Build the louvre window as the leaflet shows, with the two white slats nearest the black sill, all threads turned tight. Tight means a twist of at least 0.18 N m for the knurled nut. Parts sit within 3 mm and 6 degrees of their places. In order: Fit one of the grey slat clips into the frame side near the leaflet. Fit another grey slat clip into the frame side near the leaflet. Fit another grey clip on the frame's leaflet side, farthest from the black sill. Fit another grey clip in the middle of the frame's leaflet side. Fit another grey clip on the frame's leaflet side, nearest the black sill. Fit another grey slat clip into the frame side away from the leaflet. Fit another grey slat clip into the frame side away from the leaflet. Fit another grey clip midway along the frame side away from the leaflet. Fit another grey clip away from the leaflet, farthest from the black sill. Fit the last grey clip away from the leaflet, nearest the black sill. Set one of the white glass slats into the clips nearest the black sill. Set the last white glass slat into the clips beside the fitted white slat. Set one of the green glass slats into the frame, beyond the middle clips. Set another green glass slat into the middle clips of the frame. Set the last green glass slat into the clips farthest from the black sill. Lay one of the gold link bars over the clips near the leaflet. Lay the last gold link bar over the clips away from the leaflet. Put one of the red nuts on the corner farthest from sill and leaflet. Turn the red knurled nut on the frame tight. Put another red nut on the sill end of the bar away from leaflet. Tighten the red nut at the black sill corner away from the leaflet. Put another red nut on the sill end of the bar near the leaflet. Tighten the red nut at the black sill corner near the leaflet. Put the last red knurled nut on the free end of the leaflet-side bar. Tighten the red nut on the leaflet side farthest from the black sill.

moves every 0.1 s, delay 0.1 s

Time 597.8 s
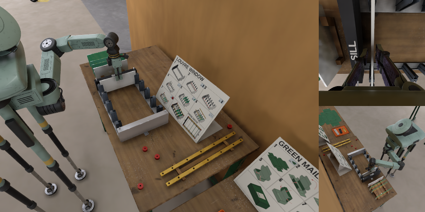C547 R438694494501600499546499411020e349648499

R499477503500500500504
R496471515
R491471530
R488479544
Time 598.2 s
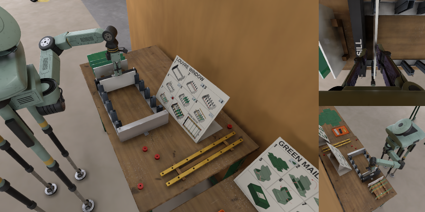C547 R437684498501600499546499411024e349645498

R486489552501501501500
R485495555
R485496553
R488499546
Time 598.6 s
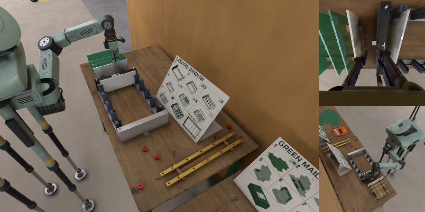C547 R431679519500600499545499411024e347645498

R490504537
R494510523
R498513509
R500510502
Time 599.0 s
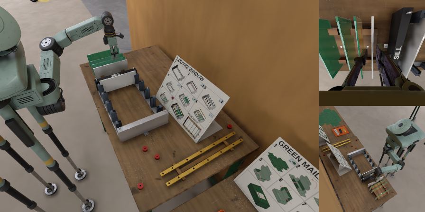C547 R428681532500600499545499411024e348646499

hold
hold
hold
R491502493500500500494e488496495
R482506488e477491490
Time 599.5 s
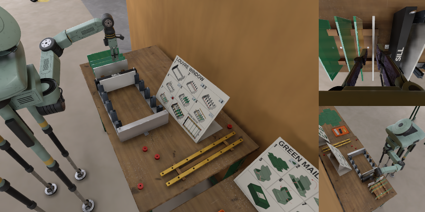C547 R428683533500600500545500411024e348648499

R481514487500499500500e474497491
R486523490
R493525495
R498519499500500500482
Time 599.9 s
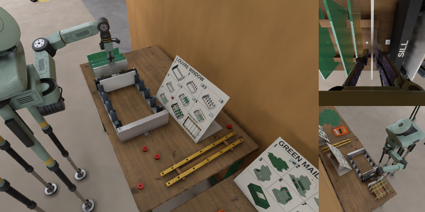C547 R421689528500600500546500411018e338647496

R500510500
R500504500
hold
hold
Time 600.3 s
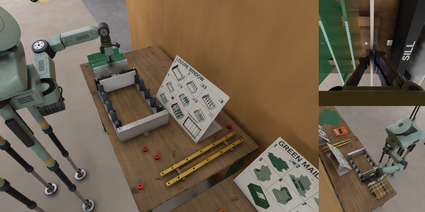C547 R420694528500600500546500411006e337649496

hold
hold
hold
R500498500
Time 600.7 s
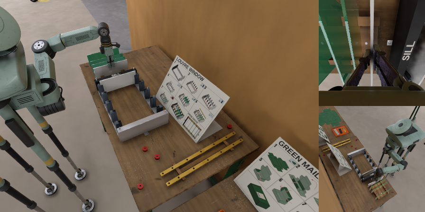C547 R420694528500600500546500411006e337649496

R500487500
R501473498
R505460490
R510452480500500499500
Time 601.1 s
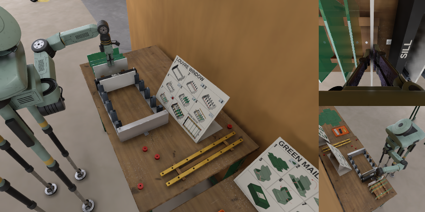C547 R420689527500600500546500411006e338647496

R516453469
R521458460501500499500e514483497
R524465455e518491501
R525469452500500499500e521496504
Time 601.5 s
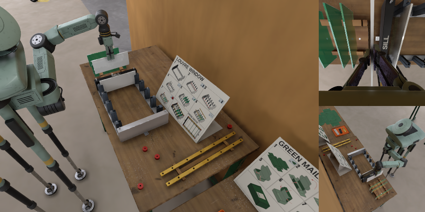C547 R426671515501600501546500411006e342638494

R525479451500500498500e520493502
R527487447e521489500
R528498446500501499500e523493501
R527506448500501499500e524498503
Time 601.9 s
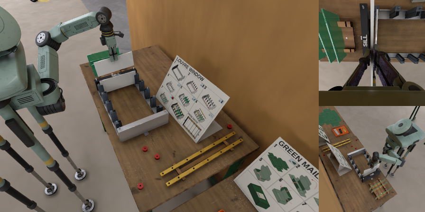C547 R437662494503600502546500411006e351635494

R522515457500500498500
R516520469
R509521483
R504518493
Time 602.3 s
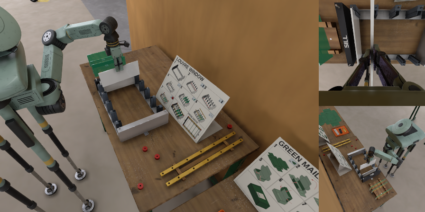C547 R446667476505600503546500411006e360634495

R501511499
hold
hold
hold
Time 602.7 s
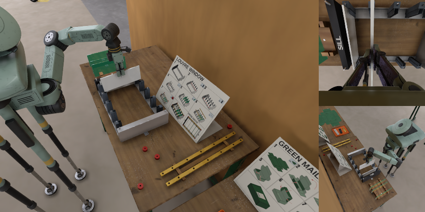C547 R447672474505600502546499411006e360636496

R499500500
R500502500
R500503501
R500502501
R500501500
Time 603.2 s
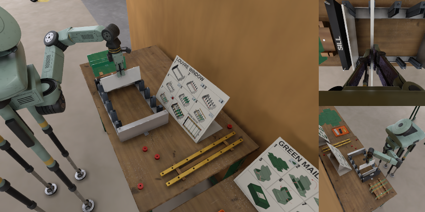C547 R447674475505600502546499411006e360636496

R500502499
R499502499
R498501499
R497501499
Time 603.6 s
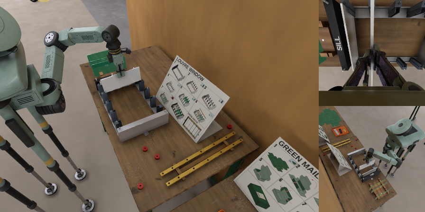C547 R447675474505600502546499411006e360637496

R497501498
R498502499
R501502500499500502500
R502503501499500503500
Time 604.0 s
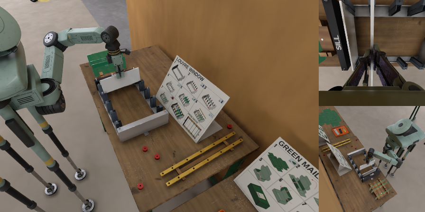C547 R446676474505600502546499411006e359637497

R503503501499500504500
R502503502499500502500
R502502501499500501500
R501503501
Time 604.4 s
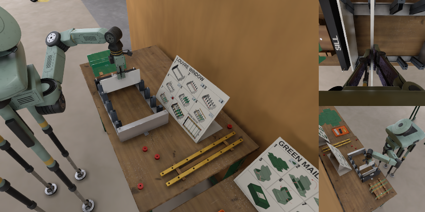C547 R447678474501600500546499411006e362637497

R501503500
hold
hold
hold
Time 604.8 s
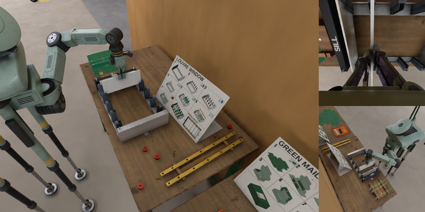C547 R447679475500600500546500411006e362638497

R500510500
R500521500
R500527500
R500527500
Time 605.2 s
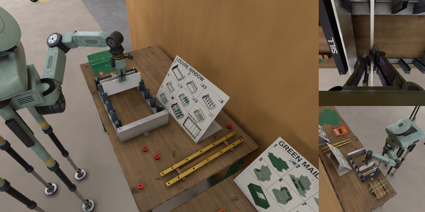C547 R448685475500600500546500411006e362640498

R500523500
R499516500
R500507500
R500501500
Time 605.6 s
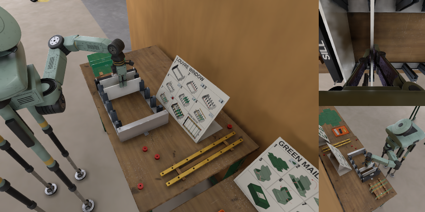C547 R447694475500600500546499411006e361644500

hold
hold
R500501500500500500514
hold
hold
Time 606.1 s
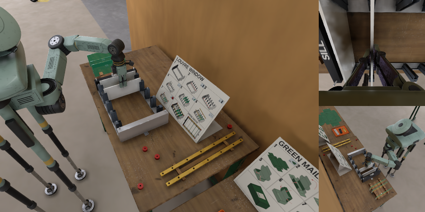C547 R448694475500600500546499411007e361644500

hold
hold
hold
hold
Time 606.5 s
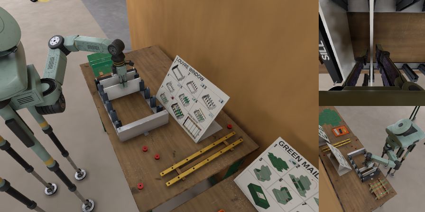C547 R448694475500600500546500411020e361644500

R500499500
R500493500
R499481501
R495473510500500500504
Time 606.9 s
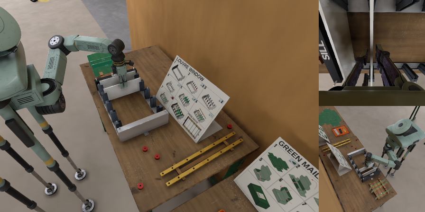C547 R448693475500600500546499411020e361644500

R489472525
R483478540
R479488551
R477496554
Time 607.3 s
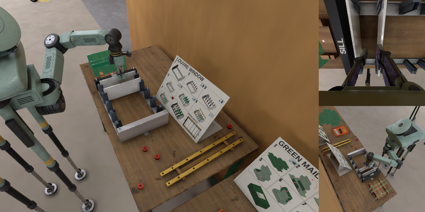C547 R443682484501600499546499411024e356641498

R477499555
R477499555
R477499554e487503498
R476498555e489493495
